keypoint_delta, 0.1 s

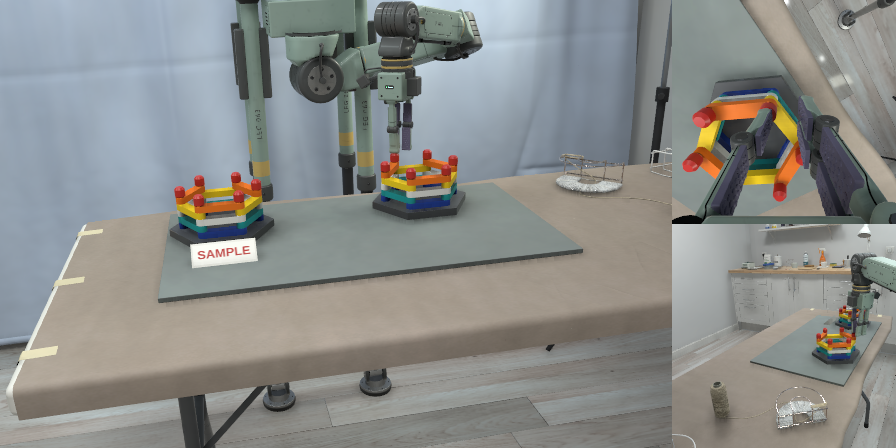R 112 347 1373, -1 100 -2, 43 3 90, 27. Base. Camera 470, -2 36 93, 100 4 0

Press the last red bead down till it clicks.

R499493499486501469520499541 B500500500
